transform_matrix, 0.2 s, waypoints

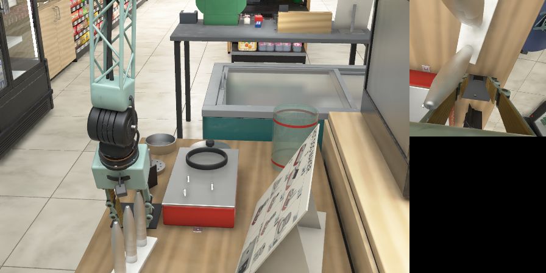R 268 -483 34, 36 1 -93, -2 100 0, 56. Camera -834 -767 774, 91 8 -41, 8 -100 -1
matrix: -0.934 -0.024 0.355 0.268 -0.022 1.000 0.010 -0.483 -0.355 0.001 -0.935 0.034; gripper: 0.056

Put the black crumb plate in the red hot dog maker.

matrix: -0.933 -0.024 0.360 0.268 -0.025 1.000 0.003 -0.483 -0.360 -0.006 -0.933 0.034; gripper: 0.016
